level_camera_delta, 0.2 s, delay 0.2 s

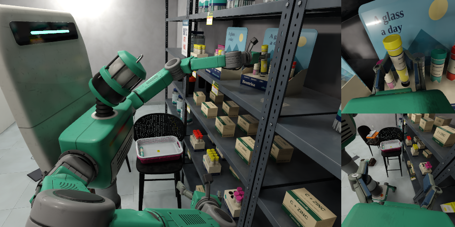R 101 509 529, -4 35 94, 97 25 -5, 116. L 484 135 1075, 87 -5 49, 49 2 -87, 26. Base. Camera 1742, 1 40 92, 100 -1 0

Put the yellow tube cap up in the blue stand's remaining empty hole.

R500500500500500500500 L500506501500500500474 B500500500
